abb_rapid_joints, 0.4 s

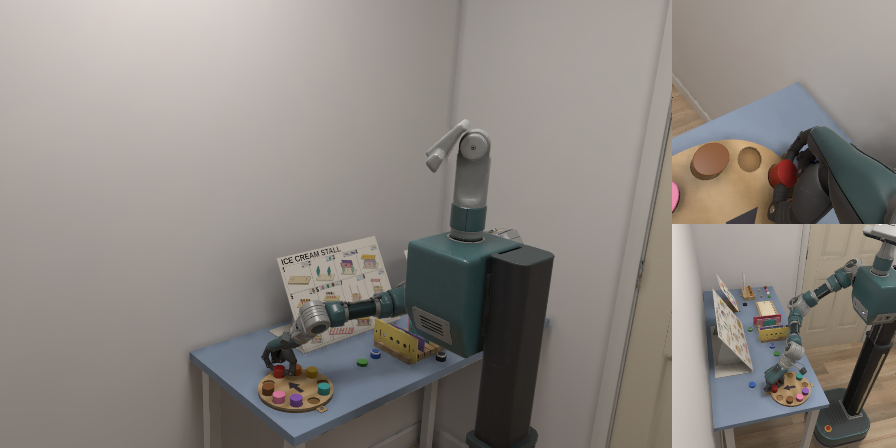R joints 51 9 -81 84 19 -68 62, 536 141 18, 0 -1 -100, 96 29 0, 16, tips 17 25 107, 18 67 108, 7 45 63, -10 43 56, -22 42 51. Torso joints 751. Base. Camera -730 1030 910, 73 -62 -28, -64 -77 4
MoveAbsJ [51.2,9.4,-81.1,83.9,19.3,-68.0,62.4], vmax, fine, tool0;
g_MoveTo 16.0;
Set_thumb [17.0,24.8,106.7];
Set_index [17.8,66.8,108.0];
Set_middle [6.6,44.8,63.1];
Set_ring [-10.1,43.1,55.7];
Set_little [-21.8,41.7,50.7];
Set_torso [750.8];
Set_base [0.0,0.0,0.0];

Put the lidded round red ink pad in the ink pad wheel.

MoveAbsJ [50.7,9.4,-81.2,83.2,18.7,-67.2,62.5], vmax, fine, tool0;
g_MoveTo 0.6;
Set_thumb [17.0,30.8,104.1];
Set_index [19.2,57.8,104.1];
Set_ring [-10.2,43.4,55.4];
Set_little [-21.1,40.9,51.4];
